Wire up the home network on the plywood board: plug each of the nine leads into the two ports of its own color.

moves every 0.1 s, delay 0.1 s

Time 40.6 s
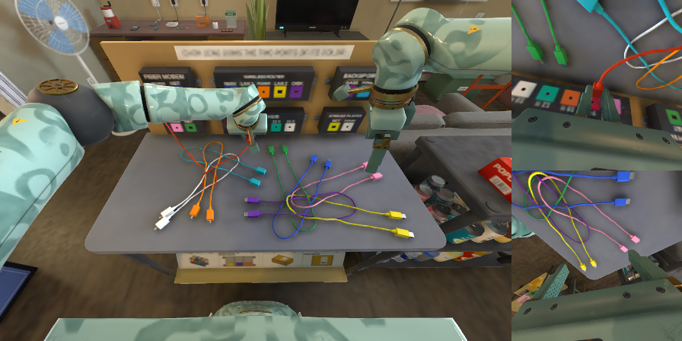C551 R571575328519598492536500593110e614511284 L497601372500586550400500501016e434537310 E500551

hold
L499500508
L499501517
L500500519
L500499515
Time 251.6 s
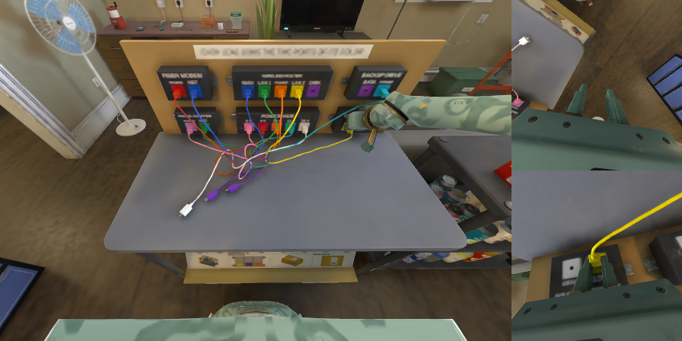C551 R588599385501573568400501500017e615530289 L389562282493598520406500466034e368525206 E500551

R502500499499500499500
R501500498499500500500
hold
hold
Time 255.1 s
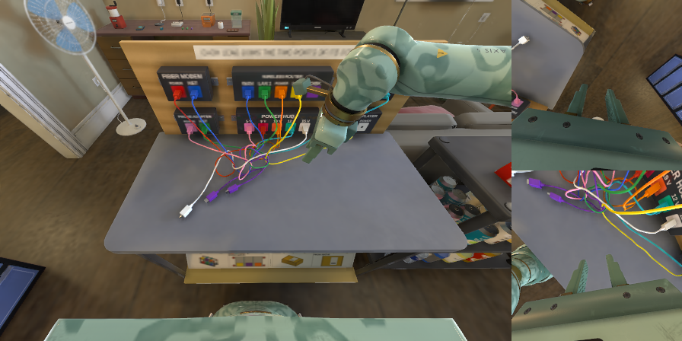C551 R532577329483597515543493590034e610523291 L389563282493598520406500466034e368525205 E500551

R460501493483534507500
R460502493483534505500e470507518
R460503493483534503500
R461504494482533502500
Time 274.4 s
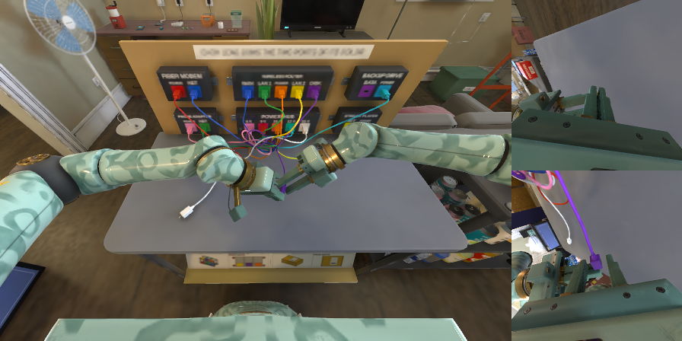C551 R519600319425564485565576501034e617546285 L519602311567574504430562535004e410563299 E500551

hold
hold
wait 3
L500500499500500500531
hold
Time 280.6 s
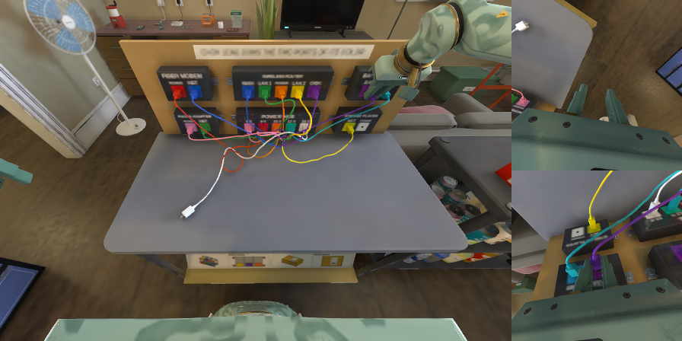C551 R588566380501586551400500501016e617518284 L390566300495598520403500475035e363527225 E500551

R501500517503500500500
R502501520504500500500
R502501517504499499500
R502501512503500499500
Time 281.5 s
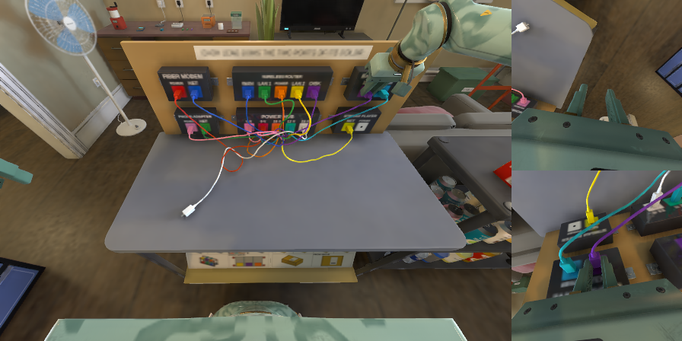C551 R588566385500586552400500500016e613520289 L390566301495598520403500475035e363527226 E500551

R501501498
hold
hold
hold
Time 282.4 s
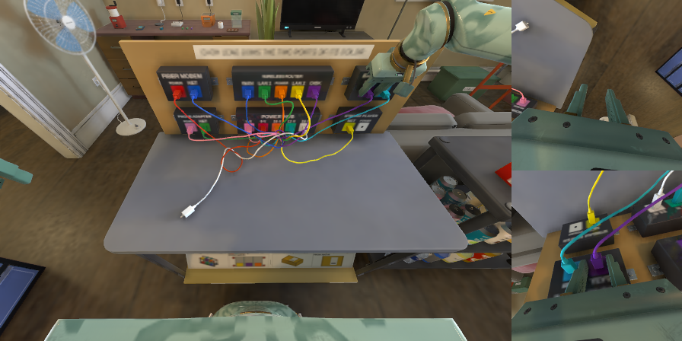C551 R588566383501586551400501501034e614519287 L390566300495598519403500475035e363527225 E500551

hold
hold
hold
R499493490 L505503511500499500500
R497486478 L510507524500498500500
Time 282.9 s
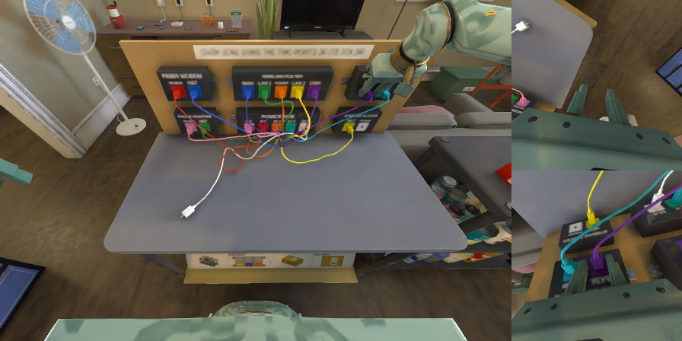C551 R588566383501586551400500501034e614519287 L390566300495598520403500475035e363527225 E500551

R494483465 L515511537500497500500
R489483455499502502500 L518512545501495500500
R481486449496509506500e517489474 L519513546501495500500
R475491448494516511500 L517512541501496500500e512517547
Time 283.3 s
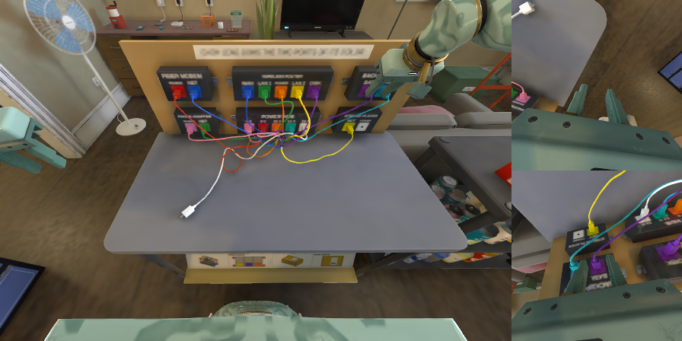C551 R584559367500586551400498503034e622514276 L397571317494598519405500469035e365539250 E500551

R471496452492523516500 L513509532e510506533
R470501458489528519500 L509505521e507500521
R469502464488530519500 L505502510
R468504467487531518500 L501500503
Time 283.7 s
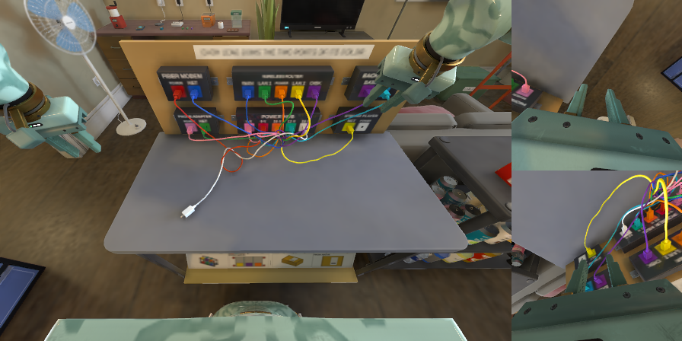C551 R573558349496590543408480534034e624514273 L402575329493598519406500467035e368541260 E500551

R466505469486532516500
R465506472486533515500
R464507475486533514500
R463507477486533513500e487500516
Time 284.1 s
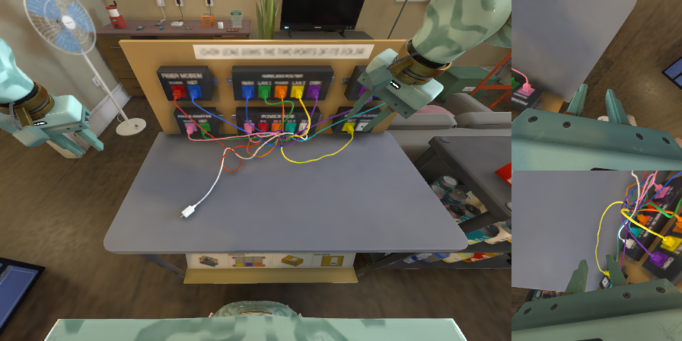C551 R559560336490595528441471576034e622514276 L402575330493598520406500467035e368541261 E500551

R462507478485533512500e485502518
R461508480485533511500e484504519
R460509482484533510500
R459508484483533508500
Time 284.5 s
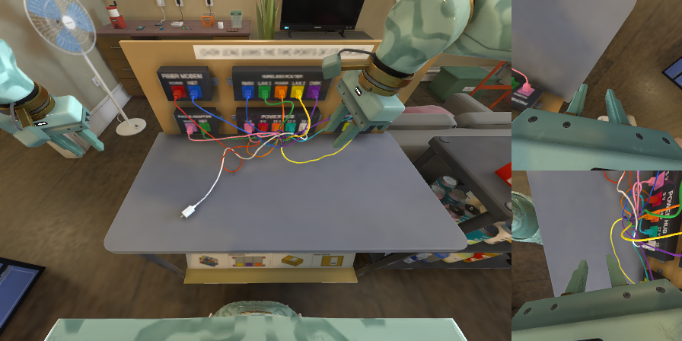C551 R542564327482597514490484598034e615515284 L402575330493598520406500467035e368541261 E500551

R459508485483534507500
R459509487483534505500 L500500500
R459509487482533504500
R458509488481533503500
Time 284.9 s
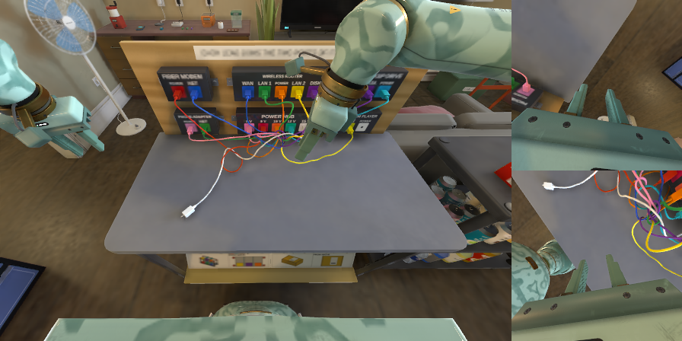C551 R524568321476597499540511591034e605519294 L402575330493598520406500467035e368541261 E500551

R458510489480533502500
R459510491481532501500
R458511491480532499500
R459512492479532498500
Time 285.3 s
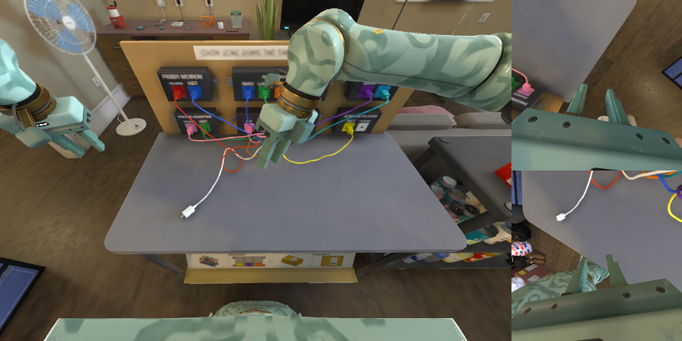C551 R506573317469594485576535555034e592526303 L403575330493598520406500467035e368541261 E500551

R458513492479532497500
R459514493479531496500
R459515494478530494500
R459516494477529493500
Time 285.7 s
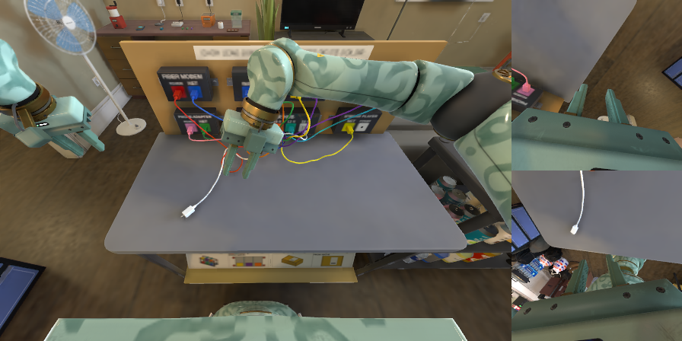C551 R487578313462588471592540502034e577534308 L402575330493598520406500467035e368541261 E500551

R460518495477529492500
R461521496477528491500
R459527497478525491500
R459533497481521492500
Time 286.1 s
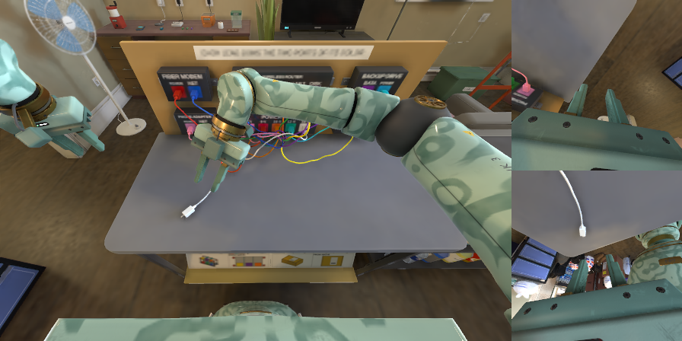C551 R470586311457580458585520451034e561544309 L402575330493598520406500467035e368541261 E500551

R466535498488514494500
R476532499494507497500
R486525500498503499500
R494518501
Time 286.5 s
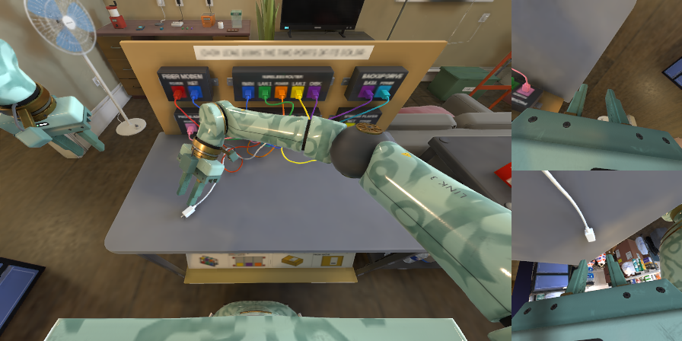C551 R455600310454574451573500432034e545554306 L403575330493598520406500467035e368541261 E500551

R498509502
R499504501
R500501500
hold
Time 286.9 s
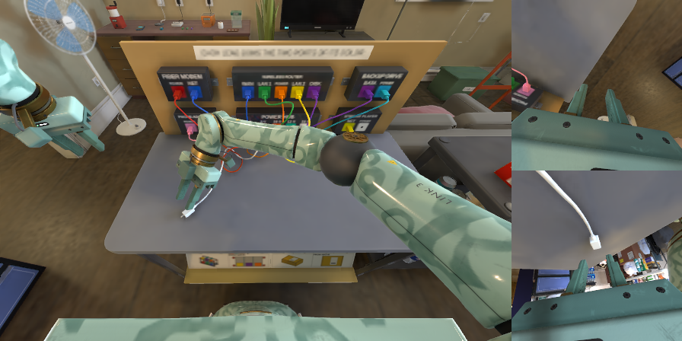C551 R453606311454574451573500431034e542556304 L403575330493598520406500467035e368541261 E500551

hold
R500509498
R500518496501498500500
R500521496
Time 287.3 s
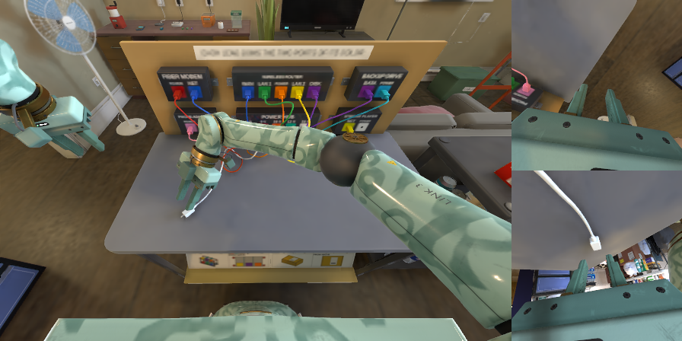C551 R453608310454574451573500432034e541558304 L402575330493598520406500467035e368541261 E500551

R500518497
R500511499
R500505499
hold
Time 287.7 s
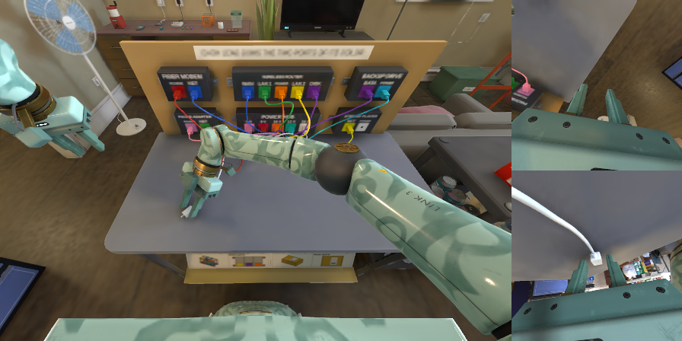C551 R452615309455575451574501433034e540561302 L402575330493598520406500467035e368541261 E500551

hold
R501499500
hold
hold
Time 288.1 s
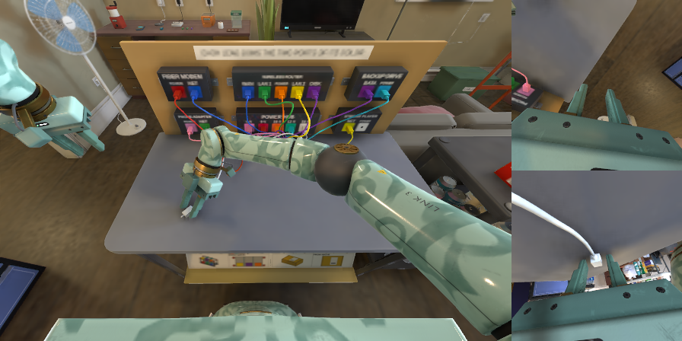C551 R453615309455575451574501433034e540561302 L402575330493598520406500467035e368541261 E500551

hold
R500499500500500500466
hold
hold
R500500499
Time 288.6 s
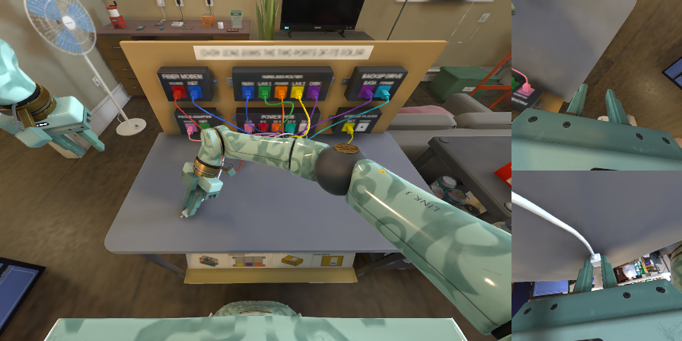C551 R453615309455575451574501433016e540561302 L402575330493598520406500467035e368541261 E500551

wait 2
R502488499
R504476499
R514466499503497502500
R525462499507493504500
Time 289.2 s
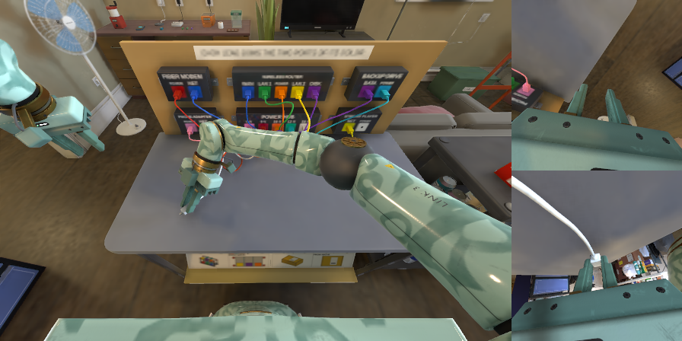C551 R455606309455575452575503434016e546557305 L403575330493598520406500467035e368541261 E500551

R535463500512487506500
R541467501517482507500
R542473501521477508500
R542479501523474508500
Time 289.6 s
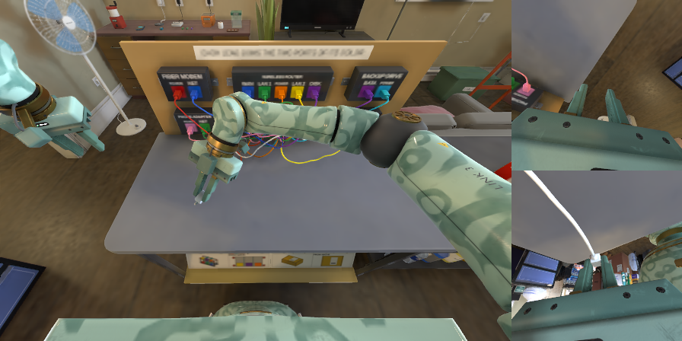C551 R469593309457581460585522452016e559549308 L402575330493598520406500467035e368541261 E500551

R542484502523473507500
R543486504524473506500
R543488504523472505500
R542490504522471503500
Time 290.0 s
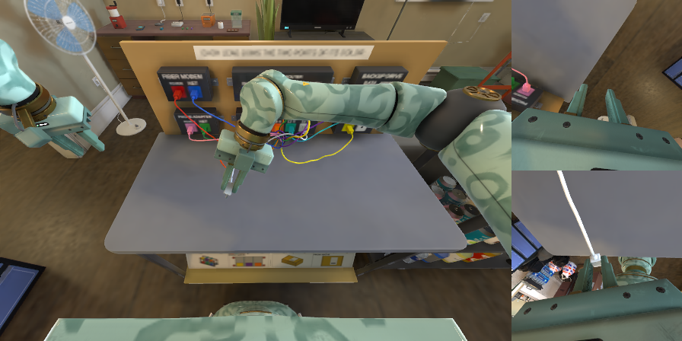C551 R487587311462589474592539499016e577539308 L402575330493598520406500467035e368541261 E500551

R543491505522471502500
R544493506522471501500
R544494507521470500500
R543496508520470498500
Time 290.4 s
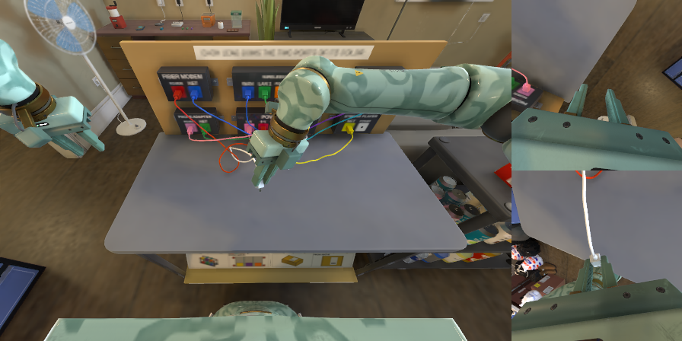C551 R506583313467594490580533550016e593531303 L402575330493598520406500467035e368541261 E500551

R543498509520470497500
R543499510520470496500
R543500511519470494500
R543500511519470493500
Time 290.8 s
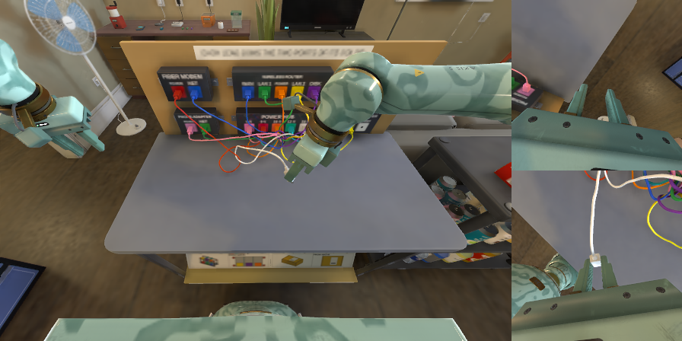C551 R525582317473596506549509587016e607525294 L402575330493598520406500467035e368541261 E500551

R541501512518470492500
R541503513518470490500
R541504514517470489500
R540504515517470488500
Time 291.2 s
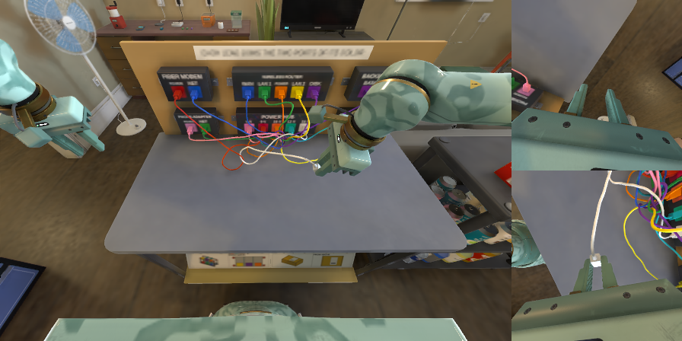C551 R543583323480596522505479598016e619523283 L402575330493598520406500467035e368541261 E500551

R540505517516470487500
R539505517516472486500e517501477
R538506518515472485500e516502477
R538506519515471483500e514505479
